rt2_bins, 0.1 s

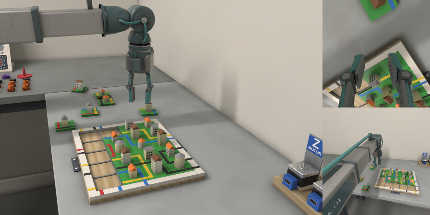R 773 -28 85, 0 0 -100, 83 -55 0, 36. Base. Camera 522 -851 404, 34 86 -38, 93 -35 2

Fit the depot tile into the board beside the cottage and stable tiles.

0 135 137 127 128 128 147 158 128 128 128
